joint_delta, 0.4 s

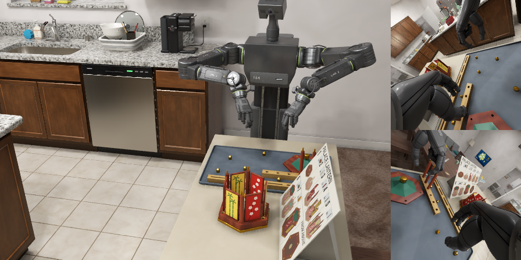R joints 87 38 -88 107 62 -62 44, 541 -53 203, 1 0 -100, 85 52 1, 31, tips 12 17 105, 20 61 105, 5 61 105, -8 34 56, -18 33 50. L joints 115 47 -124 110 83 -37 29, 532 136 204, 0 0 -100, -79 62 0, 30, tips 13 -18 104, 20 -61 105, 5 -61 105, -8 -34 56, -18 -33 50. Torso joints 769. Base. Camera 2226 180 979, -87 -24 -43, -26 97 -2

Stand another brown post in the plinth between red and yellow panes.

R496329499355452517495501t500500500i500500500m500500500r500500500l500500501 L490545494375577488403501t500500500i499499500m499500500l500500500 B500500500
